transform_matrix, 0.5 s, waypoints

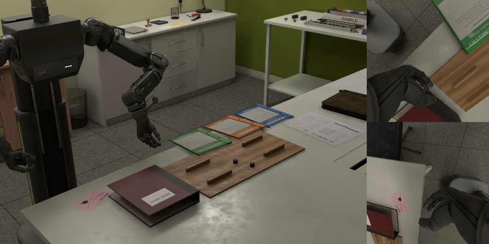R 401 -265 136, 56 80 -21, -12 -17 -98, 22, tips 12 22 104, 20 57 105, 6 57 105, -8 34 55, -18 33 50. L 531 189 108, 94 0 -34, 34 0 94, 18, tips 13 -24 105, 20 -54 105, 5 -54 105, -8 -34 56, -18 -33 50. Base. Camera 1860 -773 920, -71 58 -41, 65 76 -3
right matrix: 0.821 -0.119 0.559 0.401 -0.571 -0.173 0.802 -0.265 0.001 -0.978 -0.210 0.136; gripper: 0.022; thumb: 0.012 0.022 0.104; index: 0.020 0.057 0.105; middle: 0.006 0.057 0.105; ring: -0.008 0.034 0.055; little: -0.018 0.033 0.050
left matrix: 0.004 0.343 0.939 0.531 1.000 -0.001 -0.004 0.189 -0.001 0.939 -0.343 0.108; gripper: 0.018; thumb: 0.013 -0.024 0.105; index: 0.020 -0.054 0.105; middle: 0.005 -0.054 0.105; ring: -0.008 -0.034 0.056; little: -0.018 -0.033 0.050
base: 0.000 0.000 0.000

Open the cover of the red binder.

right matrix: 0.821 -0.118 0.559 0.400 -0.571 -0.174 0.802 -0.265 0.002 -0.978 -0.210 0.136; thumb: 0.013 0.022 0.105; middle: 0.006 0.057 0.106
left matrix: 0.004 0.343 0.939 0.531 1.000 0.000 -0.004 0.189 -0.001 0.939 -0.343 0.108; thumb: 0.012 -0.024 0.105; index: 0.020 -0.055 0.106; ring: -0.009 -0.034 0.056; little: -0.018 -0.033 0.051
base: 0.001 -0.124 0.002
